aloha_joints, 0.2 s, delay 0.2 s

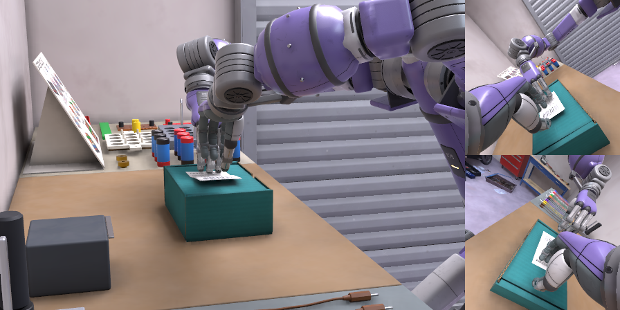R joints 111 41 -66 99 100 -75 -34, 514 -63 913, 3 -1 -100, 3 100 -1, 41, tips 15 19 124, 21 74 125, 4 77 126, -13 75 122. L joints 155 43 -130 94 -11 47 98, 524 76 952, 2 -29 -96, 0 96 -29, 22, tips 15 -28 124, 22 -66 125, 4 -65 125, -13 -66 122. Torso joints 311. Base. Camera 767 1182 1197, -22 -95 -21, -97 23 -1
[2.706, 0.749, -2.271, 1.641, -0.188, 0.813, 1.706, 0.23, 0.015, -0.028, 0.124, 0.022, -0.066, 0.125, 0.004, -0.065, 0.125, -0.013, -0.066, 0.122, 1.930, 0.708, -1.143, 1.721, 1.752, -1.312, -0.590, 0.43, 0.015, 0.019, 0.124, 0.021, 0.074, 0.125, 0.004, 0.077, 0.126, -0.013, 0.075, 0.122, 0.311, 0.000, 0.000, 0.000]

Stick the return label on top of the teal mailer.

[2.702, 0.745, -2.269, 1.637, -0.187, 0.812, 1.705, 0.24, 0.015, -0.028, 0.125, 0.021, -0.066, 0.125, 0.004, -0.065, 0.125, -0.012, -0.065, 0.122, 1.926, 0.707, -1.158, 1.715, 1.741, -1.324, -0.593, 0.40, 0.015, 0.019, 0.125, 0.021, 0.074, 0.126, 0.004, 0.071, 0.127, -0.013, 0.075, 0.122, 0.311, 0.000, 0.000, 0.000]
